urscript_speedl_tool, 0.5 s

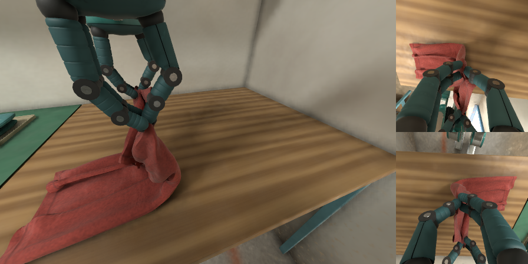R -69 70 139, 0 100 0, -92 0 -40, 0, tips 0 -10 145, 12 1 146, -12 1 146. L -124 77 266, 0 100 -1, 91 1 41, 0, tips 0 11 146, 12 -7 147, -12 -6 147. Base. Head -6 34. Camera 256, 0 57 82, 100 0 0

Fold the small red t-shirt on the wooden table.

speedl(in_tool([-0.015, -0.107, -0.001, 0.00, 0.00, 0.16]), a=5) # right
rq_move(255) # right
set_thumb([0.000, 0.000, 0.000]) # right
set_index([0.000, 0.000, 0.000]) # right
set_middle([0.000, 0.000, 0.000]) # right
speedl(in_tool([0.013, 0.130, -0.002, 0.00, 0.01, 0.17]), a=5) # left
rq_move(255) # left
set_thumb([0.000, 0.000, 0.000]) # left
set_index([0.000, 0.000, 0.000]) # left
set_middle([0.000, 0.000, 0.000]) # left
set_base([-0.046, 0.036, 0.172])
set_head([0.00, 0.00])
